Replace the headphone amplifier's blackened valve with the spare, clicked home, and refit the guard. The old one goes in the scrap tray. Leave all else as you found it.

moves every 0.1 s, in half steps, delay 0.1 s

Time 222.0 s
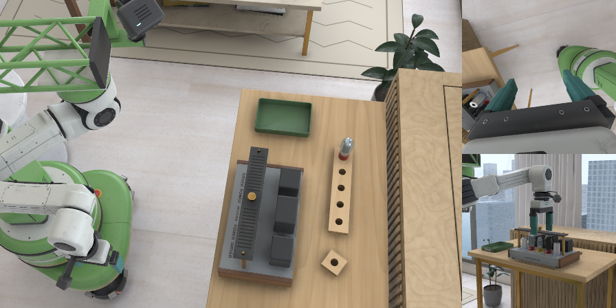C561 R406795333501600499401501517094e329753371

hold
R500496500
R500484500e500486500
R500470500e500470500
R500458500e500458500
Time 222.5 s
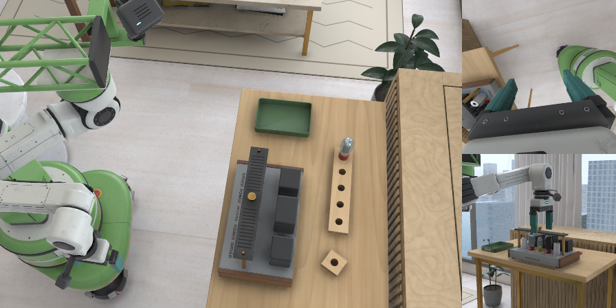C561 R406793333501600499401501517094e329752371

R500450500e500454500
R500446500e500452500
R500452500e500454500
R500456500e500456500
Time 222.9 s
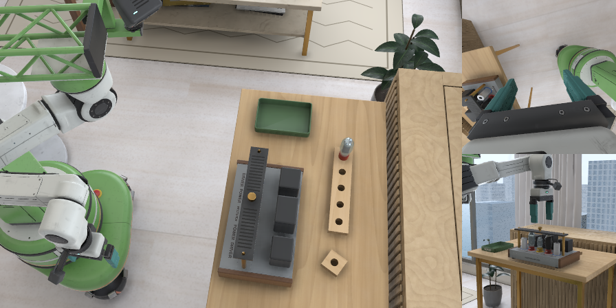C561 R406781333501600499401501517094e329740371

R500458500e500458500
R500458500e500458500
R500458500e500458500
R500458500e500458500
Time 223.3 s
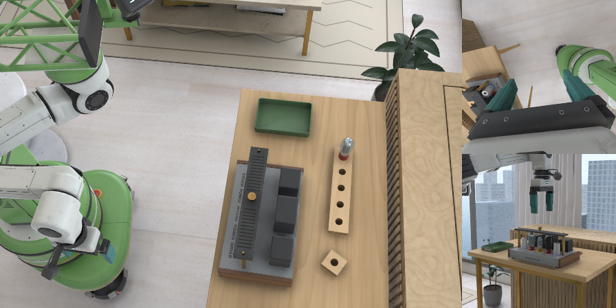C561 R406773333501600499401501517094e330733371

R499460502e500460500
R499460502e500460500
R500466500e500464500
R500480500e498474499
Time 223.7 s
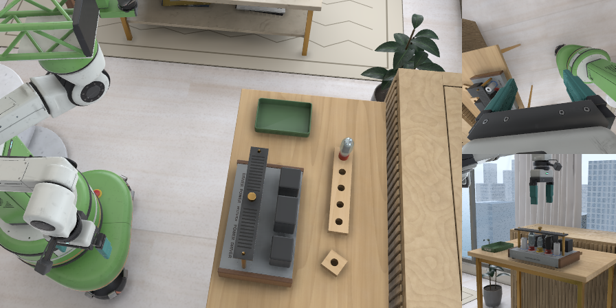C561 R406764333501600499401501517094e329724371

hold
R500498500
hold
hold
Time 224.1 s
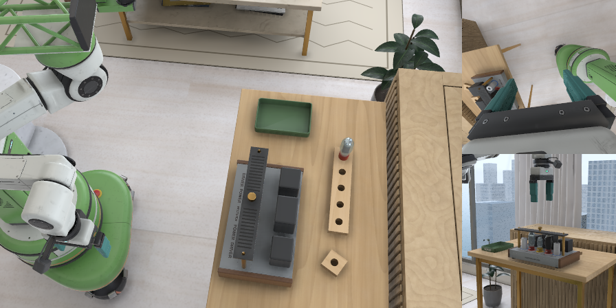C561 R406763333501600499401501517094e329721371

hold
B501501500
B504506500
B510513500
B516521500
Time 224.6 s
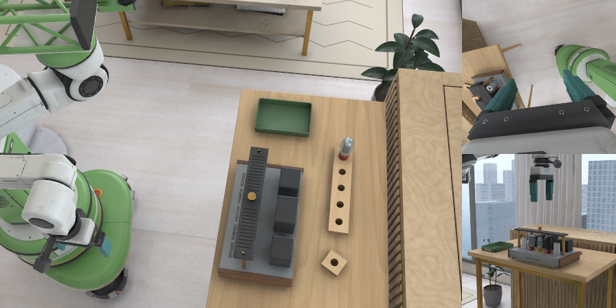C561 R406763334501600499401501517094e330721372

B522528500
B526535501
B530540501
B534545500
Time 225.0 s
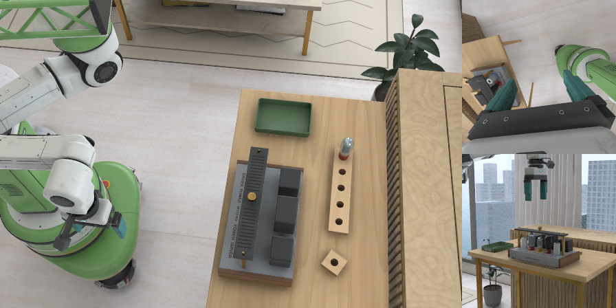C561 R417763349501600499401501516094e342721389

B538549500
B540552501
B540553501
B540553500
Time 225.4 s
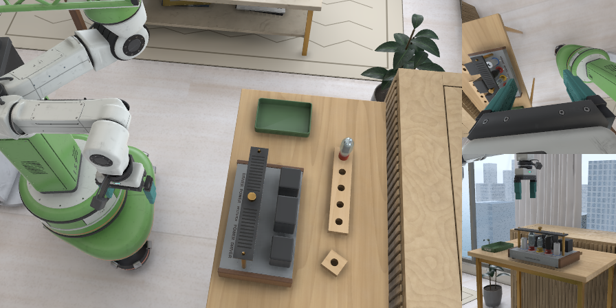C561 R431763369501600499401501516094e355721406

B540552500
B539551501
B536548501
B533543501
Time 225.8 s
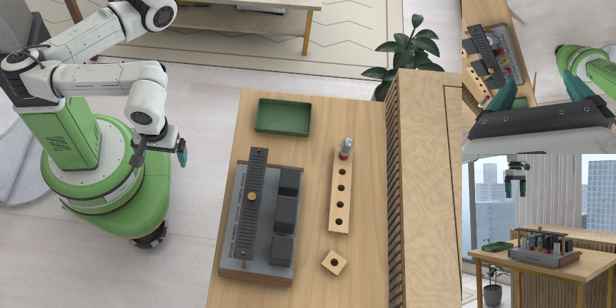C561 R449763392501600499401501516094e372721429

B529538500
B524532500
B519525500
B514518501
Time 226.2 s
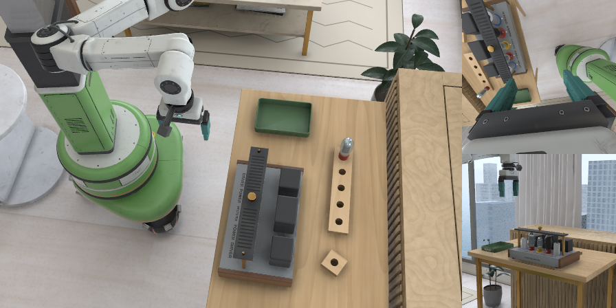C561 R461763410501600499401501516094e385721447

B508510500
hold
hold
hold
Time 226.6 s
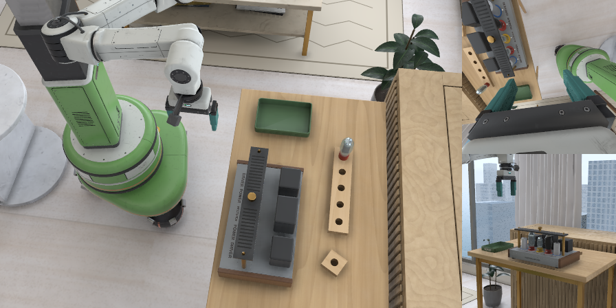C561 R465763415501600499401501516094e388721452

hold
R506508492495492497500
R514516485489482495500
R522522480487474491500
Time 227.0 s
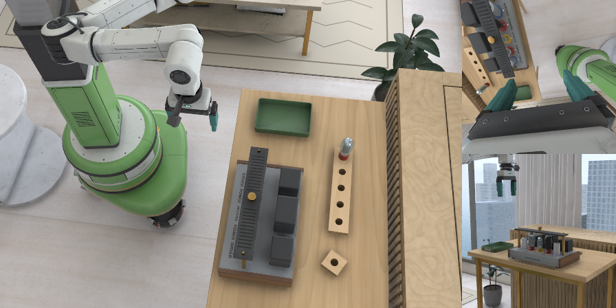C561 R465763414502600497401502514094e388722452

R523526476483470489500
R525526473481470488500
R525526473480470490500
R527528473479468489500e497542505
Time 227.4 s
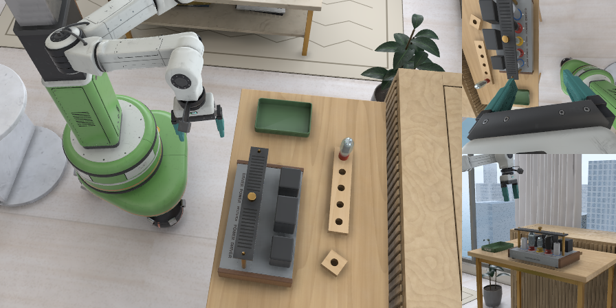C561 R470769409510599487401510493094e388731452

R527528473479468489500
R524526474479470489500
R526526475480470490500
R527526473479470489500
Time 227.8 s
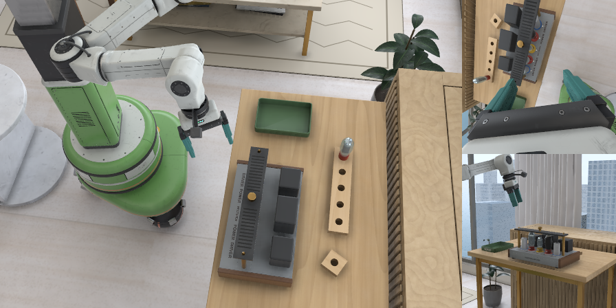C561 R477775403524594475407514465094e387743453

R527528473479470489500
R526526475479470489500
R526526475479470489500
R526526475479470489500
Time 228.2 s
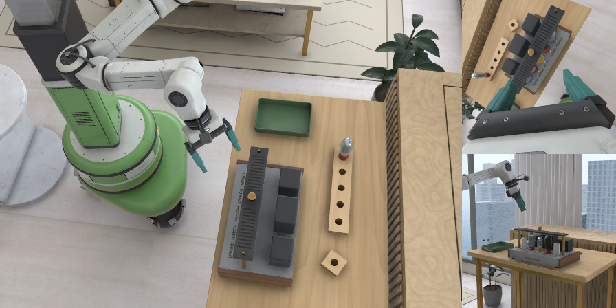C561 R482780398536588469417514446094e388751455

R528526476477472488500
R528526476477472488500
R529524474476472490500
R526524475476472490500
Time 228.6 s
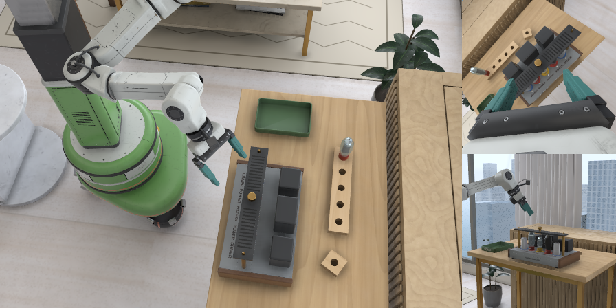C561 R488786393550579465432510427094e389762458

R525524477477474488500
R521518481480480490500
R513514488488486494500
R505506494
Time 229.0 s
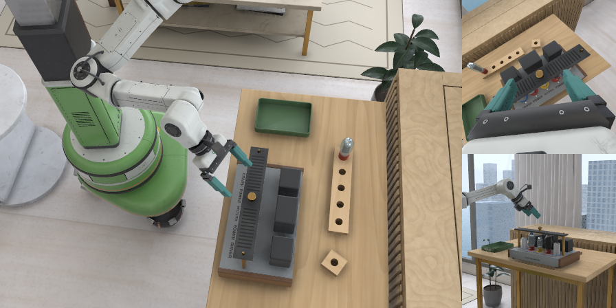C561 R494791388563568463449501414094e390770461

R501500498498498499500
hold
hold
R500500500
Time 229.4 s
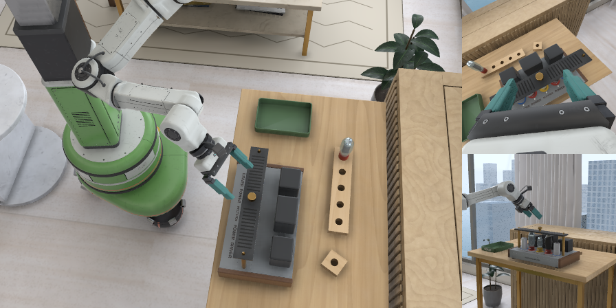C561 R494792387564567463450500413094e390770461

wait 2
R507518499499506497460e500502500
R515538497499514497460e504510500
R521556495499518497460e513524502
R526564493497520496460e520532501
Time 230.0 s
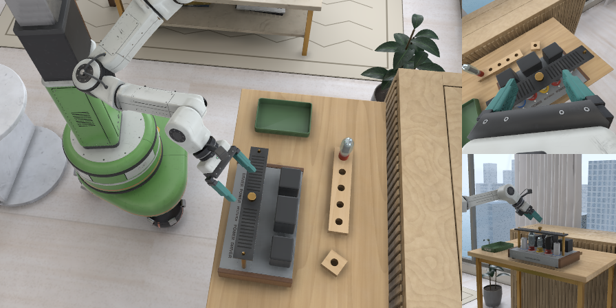C561 R496797387563566459445500417087e391771461

R527556487497518496466e523526494
R527538482498512499500
R521526481
R516520486
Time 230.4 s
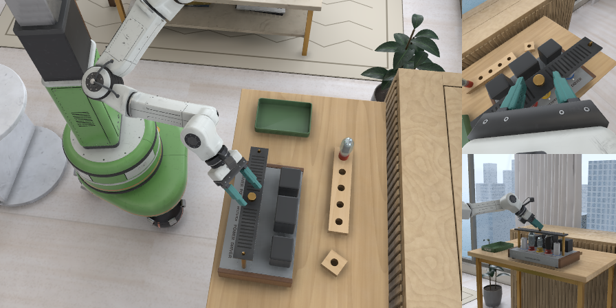C561 R502808384559565451436500423051e396776460

R509510491
hold
hold
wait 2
R500500500500500500492
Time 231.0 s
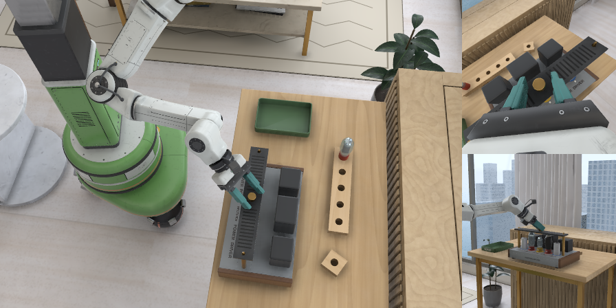C561 R504810382559565451436500423049e399778459

hold
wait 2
R500498500500500500492
hold
R500500500500500500492
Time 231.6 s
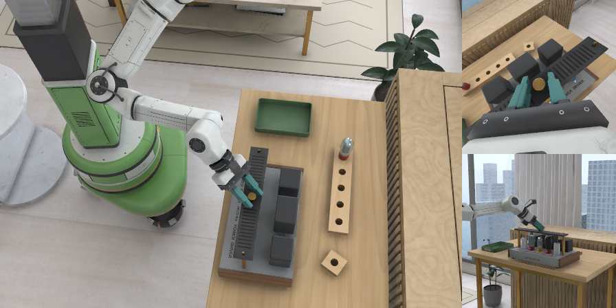C561 R504810382559565451436500423035e399778459

hold
R500500500500500500492
hold
R500498500500500500492
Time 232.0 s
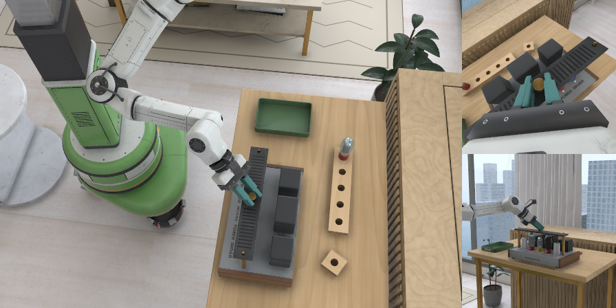C561 R504810382559565451436500423023e399778459

hold
R500496500498500499492
R500486500
R499474502
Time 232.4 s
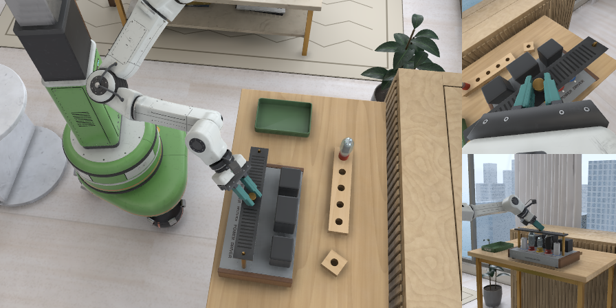C561 R504810382559564451436500423023e398778459

R497466501
R504462502
R527460514
R551462528
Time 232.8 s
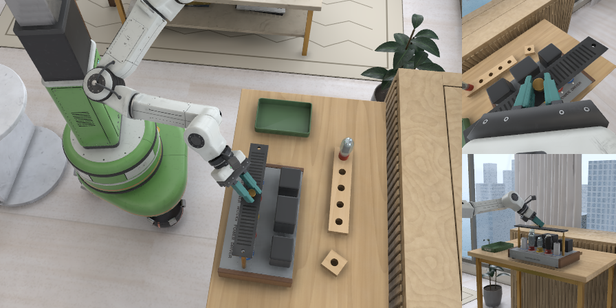C561 R504804382559564451436500423023e398774457

R573478542
R588494547
R595506551501502498500e573542477
R593510552e575542480
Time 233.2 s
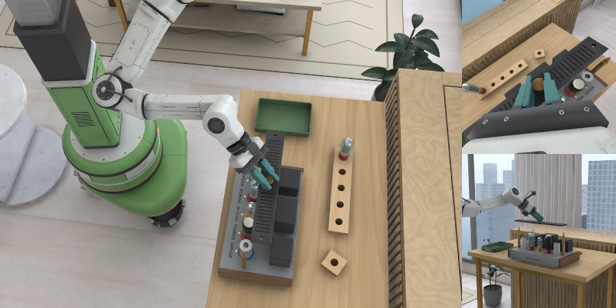C561 R518799390559564451436499423023e406777451

R590512553e576536483
R588516556e577532486
R584522561e575536494
R576530566
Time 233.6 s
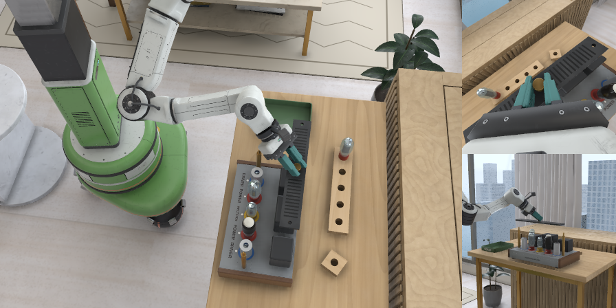C561 R540803403558564450435500424023e427787447

R566538569500502500500
R557548572
R548562569
R539574565
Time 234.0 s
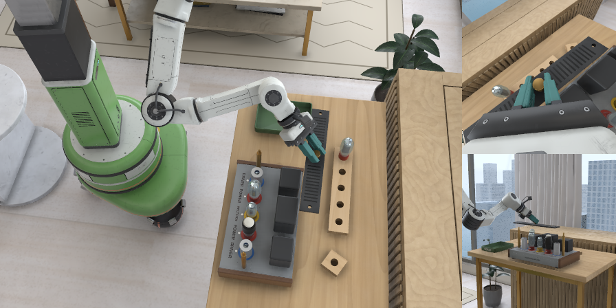C561 R554812418558564450434500425023e439796451

R529582553
R521590542e515546550
R513598531500500500500
R509600522500502500500
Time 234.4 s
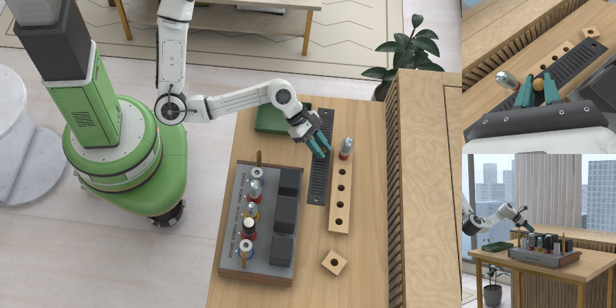C561 R559828428558564450434500424023e442803459

R503588511
R502572505
R499552502
R499536502e502512519
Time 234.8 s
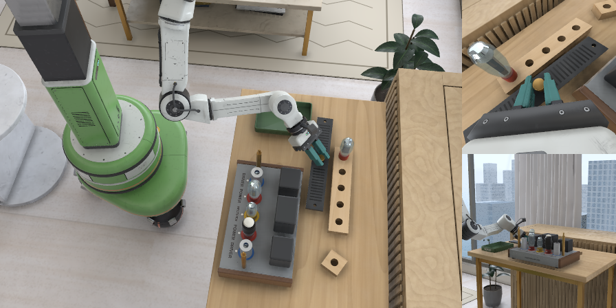C561 R561849431557564449434500425023e443810467

R498518499
hold
hold
R500498500
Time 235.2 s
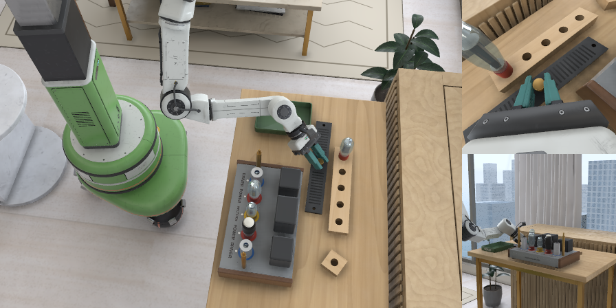C561 R561852431557564449434500425023e443811469

R500500500500500500527
hold
hold
hold
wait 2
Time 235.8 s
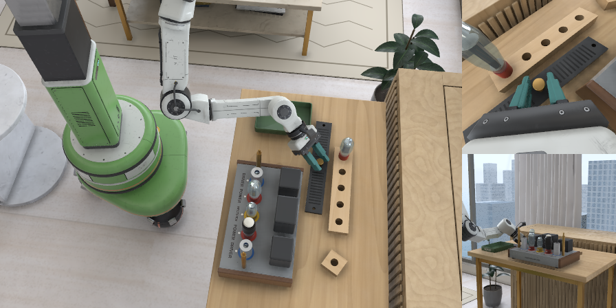C561 R561852431557564449434500425038e443811469

hold
hold
R499494502
R487474512
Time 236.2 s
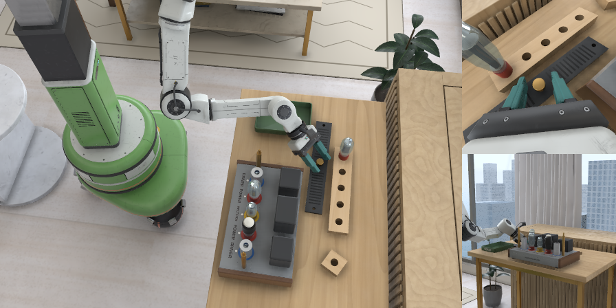C561 R561852431557564449434500425050e443811469

R474452520500498500500
R461430523498494499500
R452416520498490499500e439468475
R443410511499488497500e431458469
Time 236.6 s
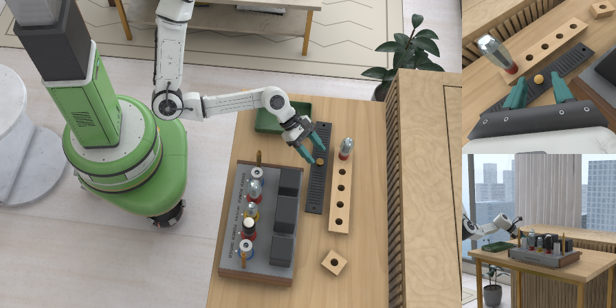C561 R554841435559563450436500423050e437808466

R439410500501486498500e426448464
R437412488500486500500e424438464
R435414482498486499500
R434420475498486499500
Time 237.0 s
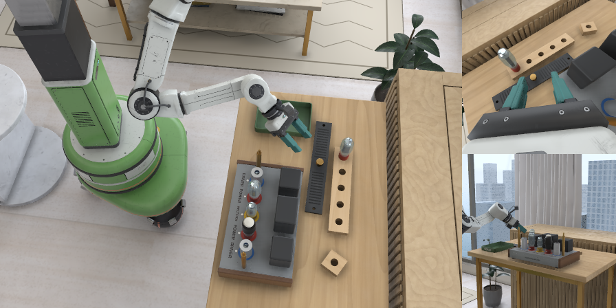C561 R541822434564563456444500417050e422798459

R433424468498486499500
R430428462499488497500e413406489
R426434455499488497500e412400500
R426446447501486498500e419392505
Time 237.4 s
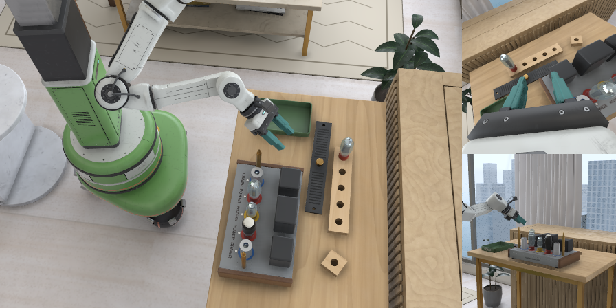C561 R524804426570561463453500412050e399773455

R426458438500486500500e427384507
R428476430499486497500e442384508
R431492424499488497500
R435510420499488497500
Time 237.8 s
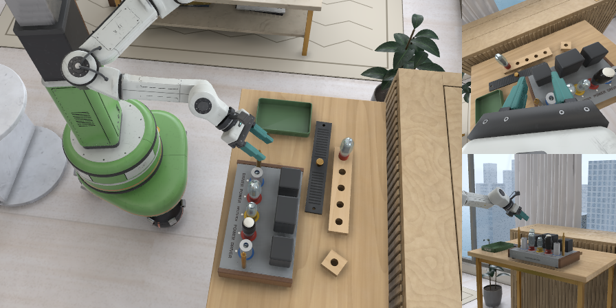C561 R511799413574560469461500408050e388755456

R442526416499486497500
R449538415499486497500
R454546418498488499500
R459552418498488499500
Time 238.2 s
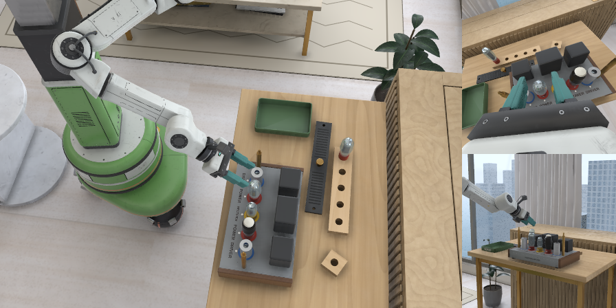C561 R499805395577559476470500405050e388733452

R461554419499488497500e572466443
R463554423499488497500e563512451
R465554428501488498500e548542464
R472546445500490500500
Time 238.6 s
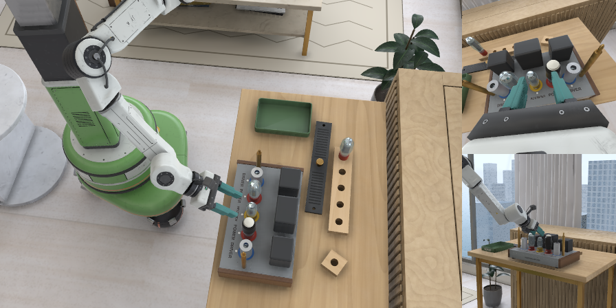C561 R490818376580557484480500402050e404728438

R481534463500492500500
R489516481e507530495
hold
hold
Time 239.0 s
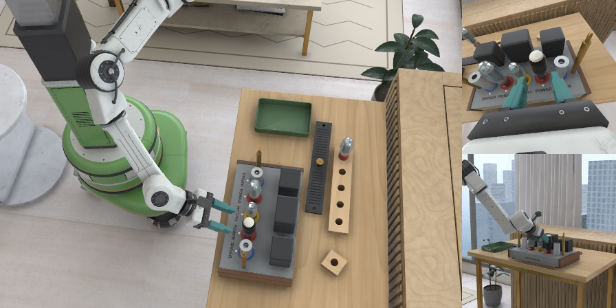C561 R487823371581557487484500401050e408733436

R501498498
hold
R500500500
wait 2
R525504495e505522498
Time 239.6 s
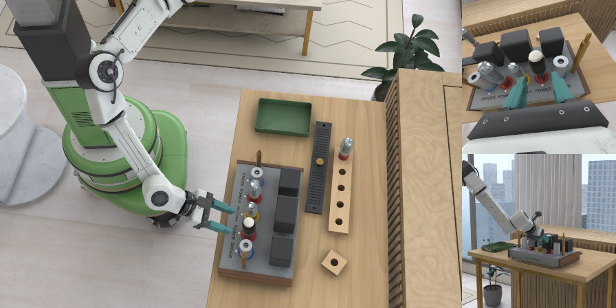C561 R487822371581557487484500401050e407734436

R549510492e514540494
R556518491e522542493
R549520492e529532488
R542520492
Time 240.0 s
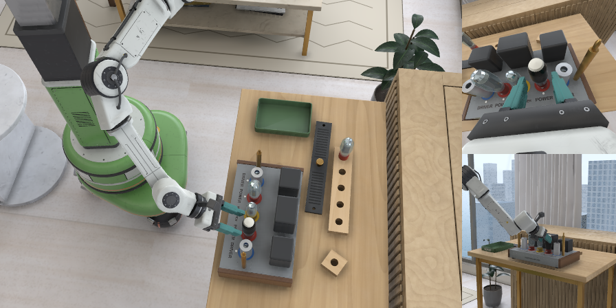C561 R495825370581558487483500401050e410741435

R531518496
R517512497
hold
hold
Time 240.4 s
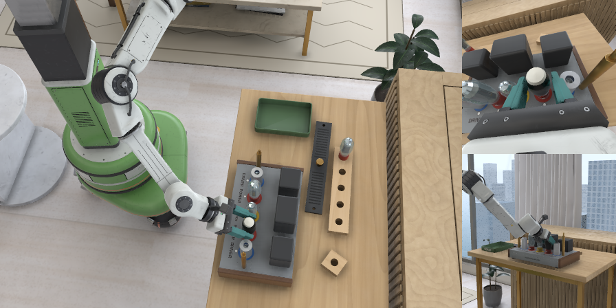C561 R502828369581557487484500401050e415745433

hold
R500498500500500500460
R500498500500500500460
R500500500500500500460
R500500500500500500460
R500500500500500500490
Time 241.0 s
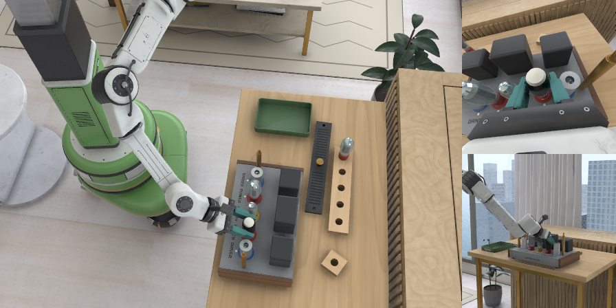C561 R502828369581557487484500401041e415745433

R500500500500500500490
R500500500500500500490
Re487524512
Re483538516
Re485540517
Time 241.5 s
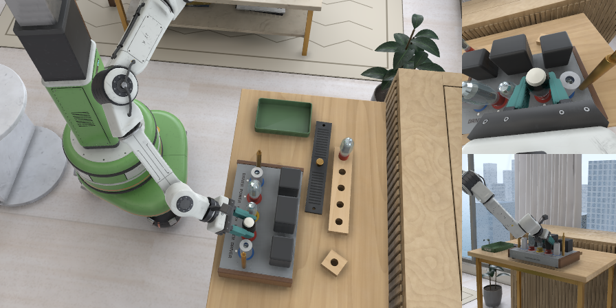C561 R502828369581558487484500401040e414747434

Re490538515
Re493540514
Re491538518
Re494542517
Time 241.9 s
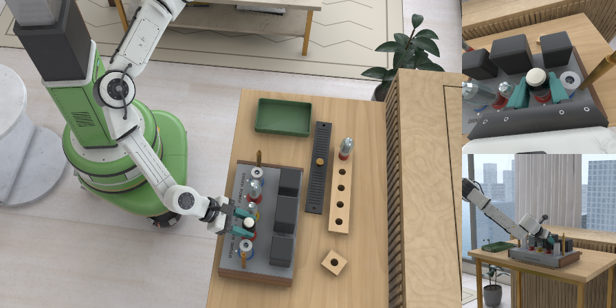C561 R502828369581558487484500401040e411757438

Re495542518
Re497540519
Re502544519
Re503544520
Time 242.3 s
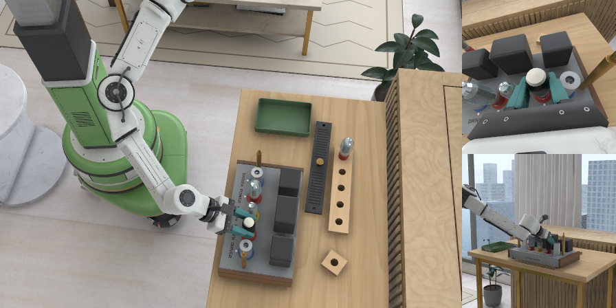C561 R502828369580558487484500401040e411763441

Re506546519
Re508546520
Re511546519
Re512544520
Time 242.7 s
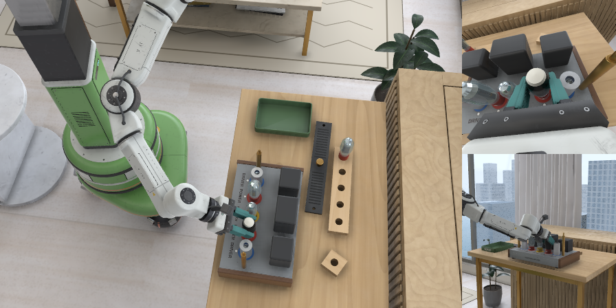C561 R502828369580558487484500401040e412772444

Re515544519
R500492500
R500482500
R500472500
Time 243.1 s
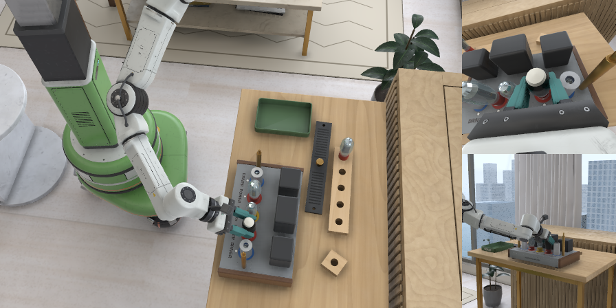C561 R502828369580558487484500401040e414779447

R500460500
R499458502500500504500
R498442504502500510500
R494422515503500517500
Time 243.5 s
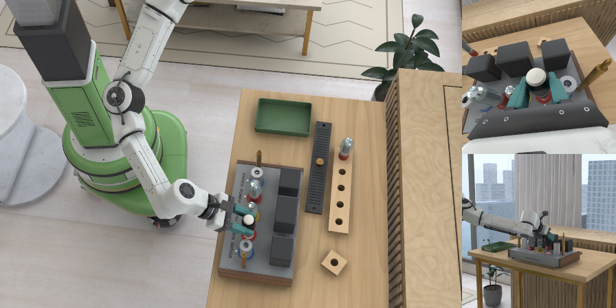C561 R502822369580559486483500401040e412775446

R494410533504500522500
R492420559505500525500
R488444586505500525500
R486476605505500525500e455420513
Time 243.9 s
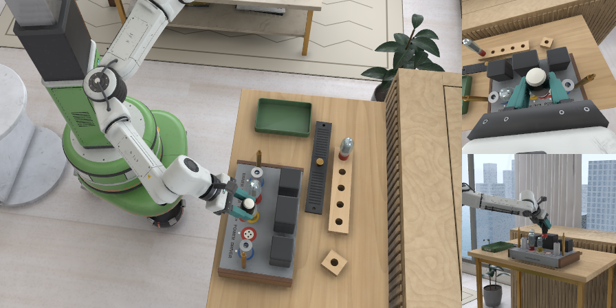C561 R500805376570570487483500402040e403756443

R486502612505500525500e462432517
R485518613507500526500e474432511
R483524613507500526500e487430504
R485528613507498526500e499430497
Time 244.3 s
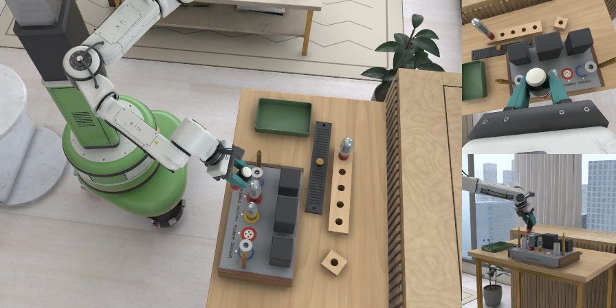C561 R497803399555583489482499402040e395739446

R487528613505500525500e511438492
R492528613505500525500e524446483
R498530614507500526500
R509532610507500526500
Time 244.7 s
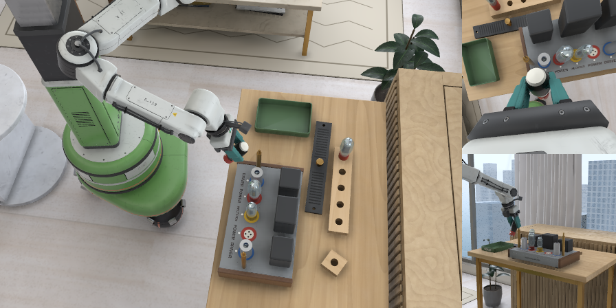C561 R494810426537593493482499402040e399723443

R519536608507500526500
R531534601506500528500
R541536595504502527500
R556538587505502521500
